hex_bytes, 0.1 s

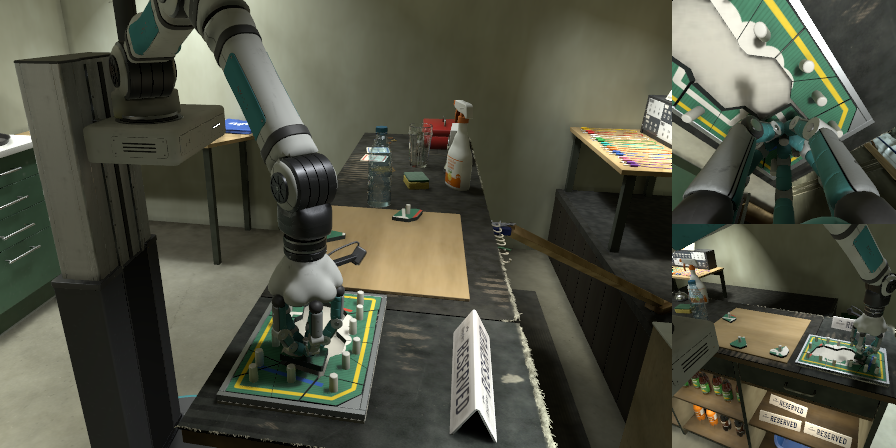R -42 452 635, 0 100 0, -28 0 -96, 7, tips 0 -11 145, 10 -3 146, 7 10 145, -7 10 145, -11 -4 145. Base. Camera 505, 0 38 93, 100 0 0

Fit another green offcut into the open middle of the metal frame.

7FD7ED800800800800FFF800800800800800800800800800800800800800800800800800800
